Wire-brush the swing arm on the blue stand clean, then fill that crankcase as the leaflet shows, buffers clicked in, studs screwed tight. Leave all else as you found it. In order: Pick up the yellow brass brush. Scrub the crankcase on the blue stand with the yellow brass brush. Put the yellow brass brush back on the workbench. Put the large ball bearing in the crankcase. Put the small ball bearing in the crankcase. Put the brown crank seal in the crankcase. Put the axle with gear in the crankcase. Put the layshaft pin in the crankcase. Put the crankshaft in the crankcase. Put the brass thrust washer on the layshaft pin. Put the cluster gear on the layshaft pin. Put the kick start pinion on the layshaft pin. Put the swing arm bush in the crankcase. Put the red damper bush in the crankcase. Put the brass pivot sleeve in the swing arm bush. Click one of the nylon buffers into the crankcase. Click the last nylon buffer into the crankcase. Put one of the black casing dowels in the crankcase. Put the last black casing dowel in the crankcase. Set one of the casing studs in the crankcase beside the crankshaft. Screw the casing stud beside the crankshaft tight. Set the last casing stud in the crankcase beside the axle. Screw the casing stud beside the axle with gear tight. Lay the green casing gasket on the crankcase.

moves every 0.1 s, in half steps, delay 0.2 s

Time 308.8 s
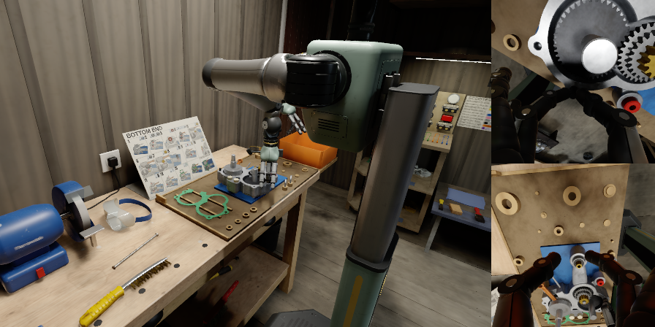C524 R547596591501600499580499440030t500475645i523602629m500523646r477603629e615499592 L524627517501600495512505599005t500512644i523419644m500489646r477422645e475521478

Lt500501500
Lt500501500m500500499
Lt500503500m500497500
Lt500507500i500493496m500494500r500492496
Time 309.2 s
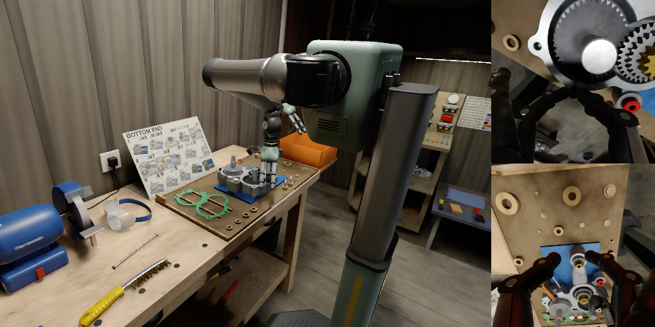C524 R547596591501600499580499440030t500475645i523602629m500523646r477603629e615499592 L524627517501600495512505599009t500514645i523418644m500488647r477422645e475521478

Lt500506500i500489493m500494500r500486492
Lt500504500i500489493m500496500r500483489
Li500490493r500485489
Li500491493r500489491
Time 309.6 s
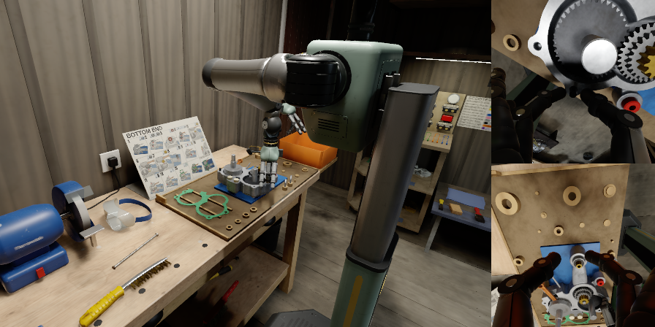C524 R547596591501600499580499440030t500475645i523602629m500523646r477603629e615499592 L524627517501600495512505599019t500519645i523411640m500483646r477413641e475521478

Li500493494r500492494
L500486496i500494495
L500474496
L500472498
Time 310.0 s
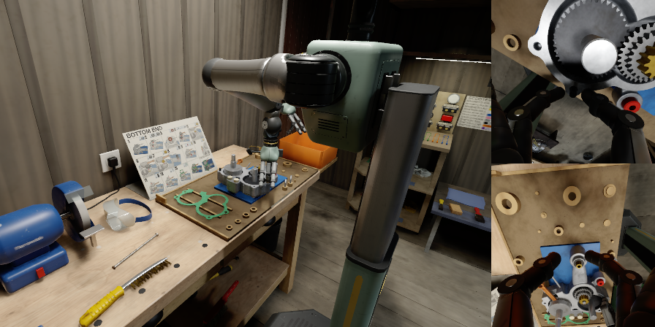C524 R547596591501600499580499440030t500475645i523602629m500523646r477603629e615499592 L524627517501600495512505599021t500520645i523401632m500482646r477398630e475521478

L500476498i500499499
L500484496
hold
hold
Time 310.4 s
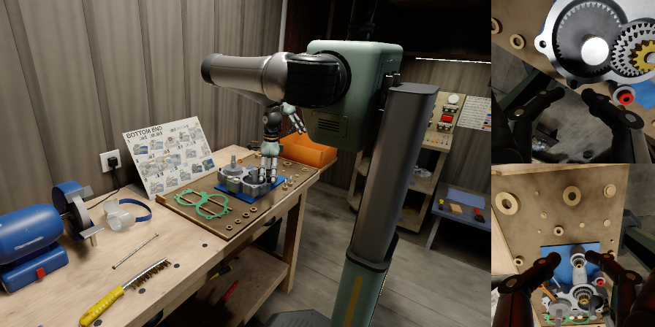C524 R547596591501600499580499440030t500475645i523602629m500523646r477603629e615499592 L524622517501600495512505599021t500520645i523398630m500482646r477398629e474517477

hold
Rt500503500m500497500 L497484494i500498498
Rt500503499i500499501m500496499 L489470489500498500500
Rt500501500i500501500m500499500 L473468475500490500500
Rt500501500m500499500 L455476458500482500500e466466462
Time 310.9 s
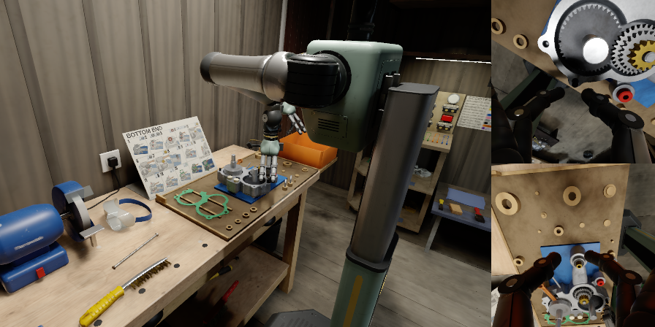C524 R547596591501600499580499440028t500476645i523602629m500522646r477603629e615499592 L524619516501600495512505599021t500520645i523399631m500482646r477398629e474516477

Rt500505499i500497502m500492498r500498501 L434478444500476502500e452456444
R499498494500498500500t500500501i500499501m500500501r500499500 L425478435502474502500e444464427
R500504484500488500500t500502500m500497500 L420480430502472500500e442476412
R501512472500476500500t500499500i500504496m500504501r500502498 L420480428500472500500
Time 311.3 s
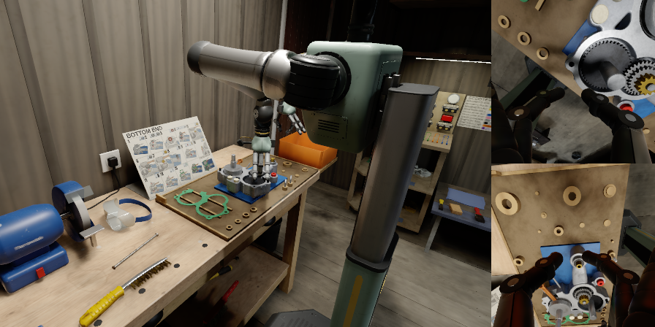C524 R547596591500600499580499440021t500479644i523600632m500517645r477601630e615499592 L512614507501600495498505600021t500520645i523399631m500482646r477398629e466509468

R503522458500460500500i500502498r500501499 L420480428500472500500
R503528446500448500500i500502498e479500504 L420478430500472500500
R502534432500436500500i500503497 L418480430500472502500
R499536425500430502500e471520507 L418480430500472502500
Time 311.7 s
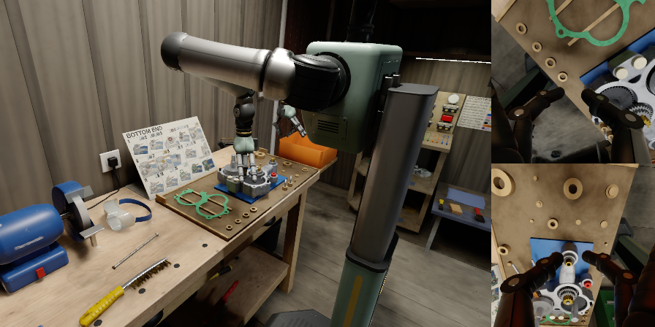C524 R547600585501600499591499460023t500478644i523600631m500519646r477602629e614500592 L494610492502600497477503597021t500520645i523399631m500482646r477398629e454505447

R501540424500428502500 L420480430502472502500
R503540426500426502500e463526506 L420478432502472502500
R501540426500426500500e457532507 L420480430500472500500
R501540424500426500500e447532504 L420480430500472500500
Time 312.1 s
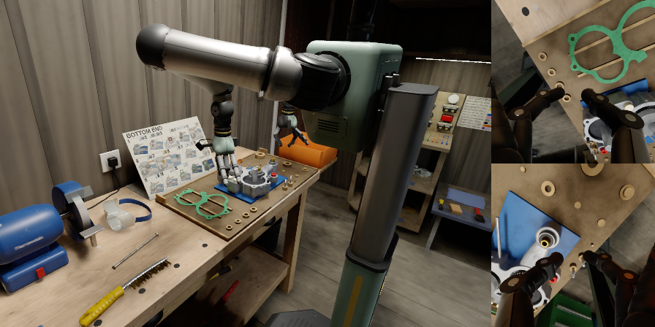C524 R546610567501600500598500519025t500478644i523600631m500520646r477602629e606504594 L474605476501600498454502589021t500520645i523399631m500482646r477398629e447501417

R501542424500426500500e437522500 L418480430500472502500
R501540424500426502500e434526496 L418480430502472502500
R501540426498426502500e438540495 L420480432502472502500
R503540426498428500500e436546492 L422480432500472502500
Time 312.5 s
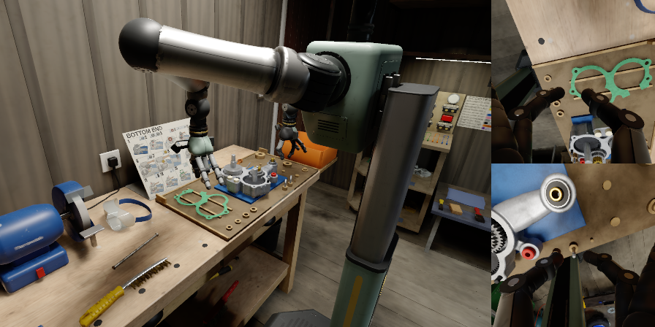C524 R546618553501600501578499562025t500478644i523600631m500520646r477602629e597509594 L458601463501600499439501579021t500520645i523399631m500482646r477398629e448500399

R502534436500436500500 L431480439500476502500
R503530446500446502500 L440484448500480502500
R503522462500460502500 L458490463500484502500
R503514474500474500500 L473490477500488502500
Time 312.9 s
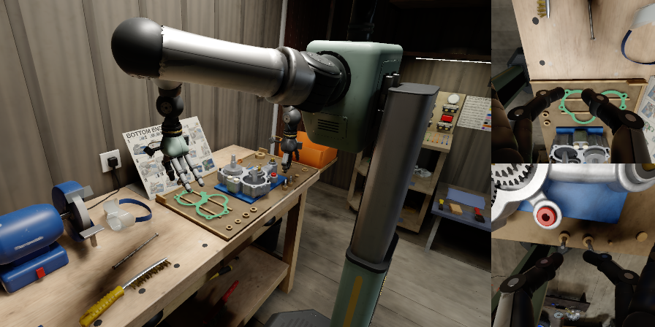C524 R546626538501600501537499593025t500478644i523600631m500520646r477602629e582517592 L442597449500600501425500566021t500520645i523399631m500482646r477398629e453501382

R503506488500488500500 L487492490
L498496498
hold
hold
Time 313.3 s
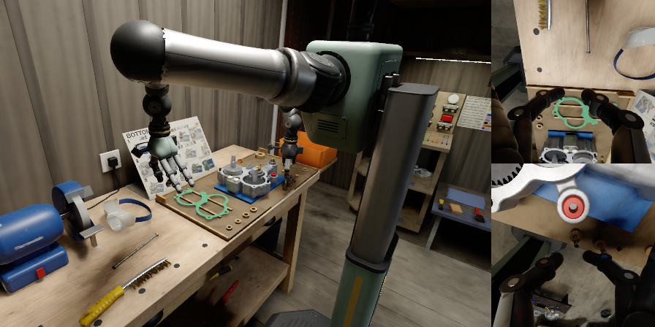C524 R546629533500600501521499598025t500478644i523600631m500520646r477602629e576521590 L436596444500600501420500560021t500520645i523399631m500482646r477398629e455502377

hold
hold
R504500500
L504498500
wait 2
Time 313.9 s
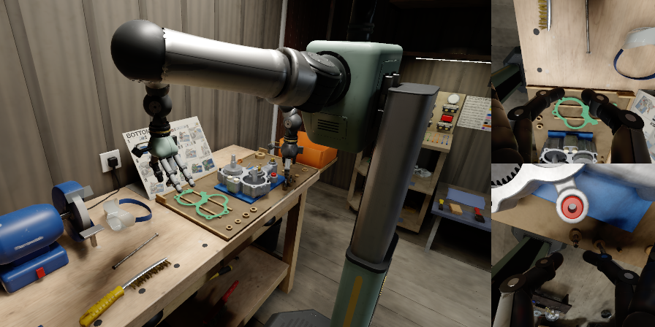C524 R546629534500600501521499598025t500478644i523600631m500520646r477602629e576521590 L436596444500600500420499560021t500520645i523399631m500482646r477398629e455502377

hold
R500510504
R497522510
R499528508498498500500
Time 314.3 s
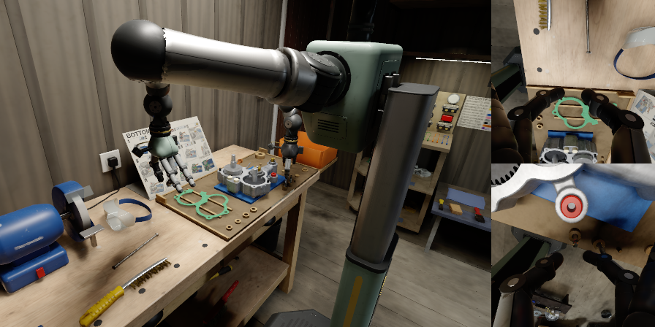C524 R546629534500600501521499598025t500478644i523600631m500520646r477602629e576521590 L436596444500600500420499560021t500520645i523399631m500482646r477398629e455502377

R502528502
R502526500 L504498500
R502522500
R502512500
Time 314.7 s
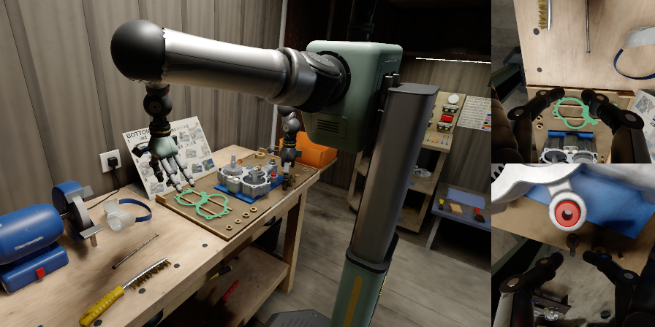C524 R546635535501600500520500598025t500478644i523600631m500520646r477602629e577524590 L436596444500600500420500560021t500520645i523399631m500482646r477398629e455502377

hold
hold
hold
Rt500502500i500502498m500497500r500501500
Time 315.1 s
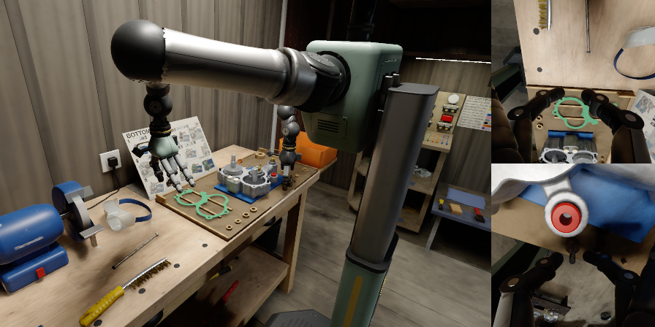C524 R546638535500600500520500598025t500478644i523600631m500520646r477602629e577527590 L436596444500600500420499560021t500520645i523399631m500482646r477398629e455502377

Rt500504500m500495500
hold
Rt500504500m500495500
Rt500504500m500495500
Rm500495500
Rt500503501m500495500
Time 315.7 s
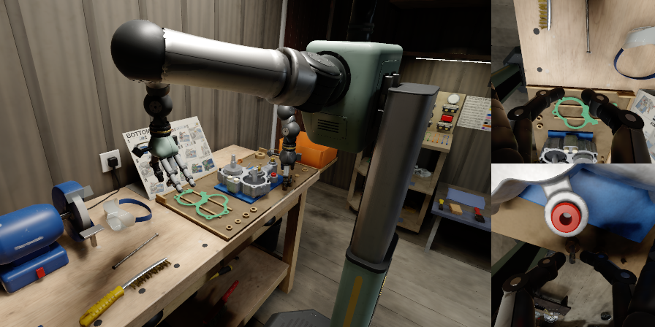C524 R546638535500600500520500598015t500482644i523600632m500515646r477603629e577526590 L436596444500600500420499560021t500520645i523399631m500482646r477398629e455502377

Rt500503501m500495500
Rt500504500m500495500
Rt500505500m500495500
Rt500501499m500498499
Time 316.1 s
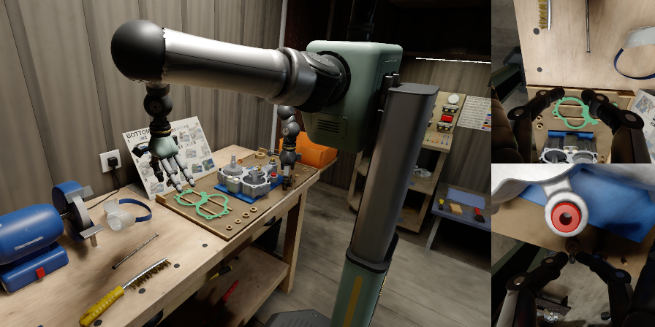C524 R546638535500600500520500598007t500485645i523600632m500510647r477603629e577526590 L436596445500600500420499560021t500520645i523399631m500482646r477398629e455502377

Rt500504498i500502498m500492496r500498501
Rt500508496i500499501m500486493r500495504
Rt500511495i500495504m500484492r500494505
R502492498t500510496i500494505r500494505
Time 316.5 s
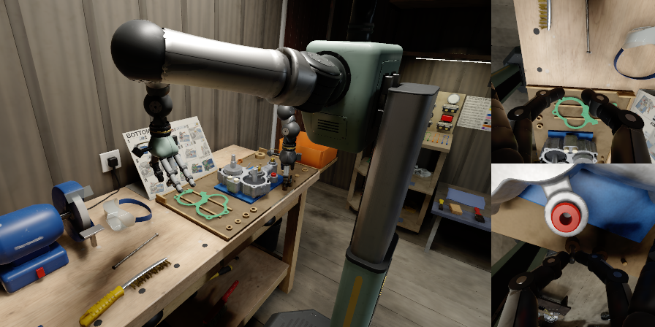C524 R546638535500600500520500598004t500486645i523599632m500508647r477602630e577526590 L436596444500600500420499560021t500520645i523399631m500482646r477398629e455502377

R502482498i500493505r500494505
R502470500i500494504r500494505
R502462500r500493505
R500446500i500495503r500493504
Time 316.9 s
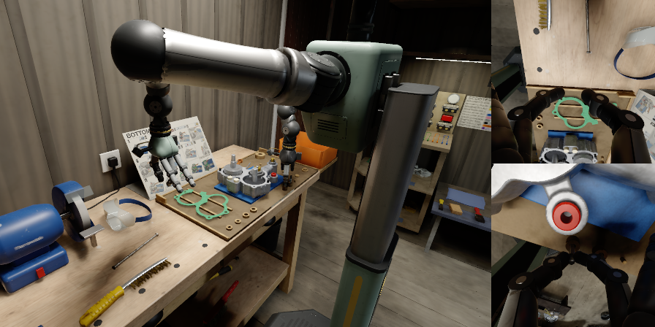C524 R546636535500600500520500598002t500487644i523594637m500507646r477595635e577525590 L436596445500600500420500560021t500520645i523399631m500482646r477398629e455502377

R496428502i500494503r500496503e500444504
R477422507i500494503r500496503
R448422516i500495503r500495503
R422442525i500495503r500499500
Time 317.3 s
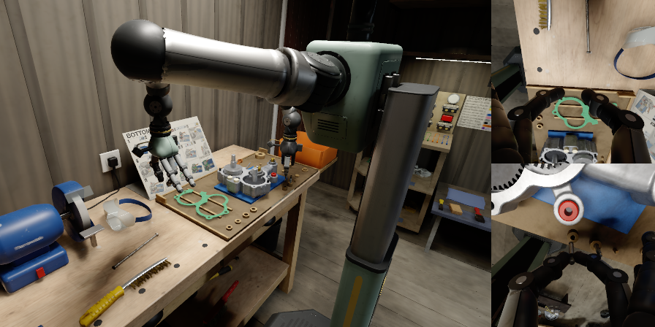C524 R545625535500600500520500598002t500487644i523587641m500507646r477588640e578517591 L436596445500600500420500560021t500520645i523399631m500482646r477398629e455502377

R406466531500496500500
R399482532500494500500i500498501r500500499
R397488532500494500500r500496502
R395488534r500494503e439488468
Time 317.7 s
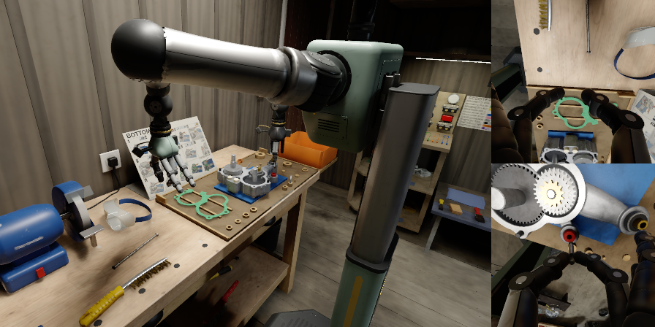C524 R529612540500600500519500598002t500487644i523581644m500507646r477586642e574508589 L436596444500600500420499560021t500520645i523399631m500482646r477398629e455502377

R397490534502496500500r500494503 Le499496506
R397490532502494502500
R395490532500494502500
R400492528500494502500
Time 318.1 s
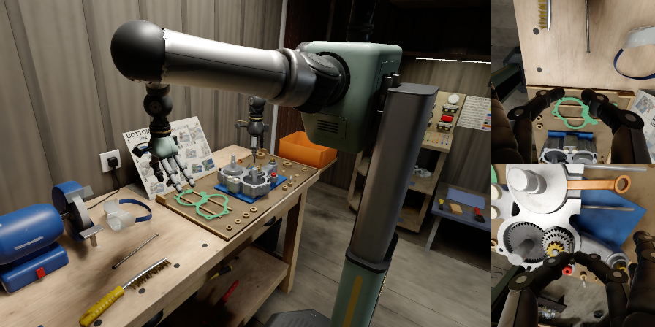C524 R506610547501600500516500599002t500487644i523580644m500507646r477581644e561505583 L436596444500600500420500560021t500520645i523399631m500482646r477398629e455502377

R405496523502492502500
R422508511502490502500
R457526493502488500500
R484536486500488500500
